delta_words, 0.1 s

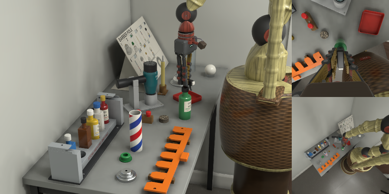R 150 698 1672, 1 100 0, 65 0 76, 19. Camera 874, -1 42 91, 100 2 0

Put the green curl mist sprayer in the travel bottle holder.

R up 4 tipaway 0 close 19
